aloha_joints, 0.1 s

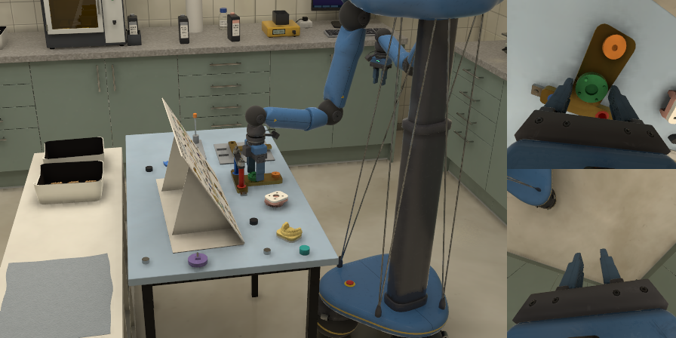R joints 10 30 76 0 -106 60, 600 -308 107, 0 0 -100, 94 34 0, 33. L joints 92 7 96 0 -104 -3, 63 617 35, 0 0 -100, -100 2 0, 67. Torso joints 789. Base. Camera -1888 1560 1065, 82 -39 -42, -43 -90 0
[1.613, 0.131, 1.682, 0.000, -1.812, -0.059, 0.71, 0.177, 0.522, 1.332, 0.003, -1.855, 1.047, 0.35, 0.789, 0.000, 0.000, 0.000]

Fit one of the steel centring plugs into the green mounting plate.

[1.598, 0.127, 1.737, 0.000, -1.864, -0.044, 0.71, 0.177, 0.522, 1.331, 0.003, -1.855, 1.047, 0.35, 0.789, 0.000, 0.000, 0.000]
